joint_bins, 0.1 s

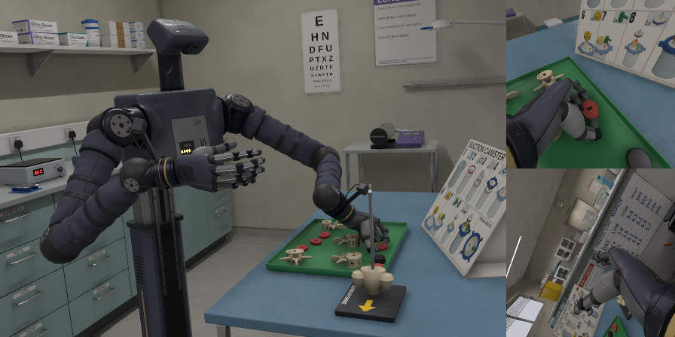R joints 16 40 2 115 -105 33 -101, 577 -237 354, 36 92 17, 93 -35 -9, 96, tips 15 -12 123, 21 106 124, 4 106 125, -13 107 122, -28 104 102. L joints 52 35 -76 94 18 -105 159, 575 265 1, 48 4 -87, 9 -100 0, 26, tips 17 -18 107, 16 -74 107, 6 -44 68, -10 -40 61, -21 -40 55. Torso joints 741. Camera 1306 -936 492, -70 69 -17, 71 70 -7

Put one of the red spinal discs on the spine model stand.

128 128 128 128 128 128 128 255 128 128 128 128 128 128 128 128 128 128 128 128 128 128 128 129 128 129 130 128 126 127 28 128 128 128 128 128 128 128 128 127 128 128 127 128 127 127 128
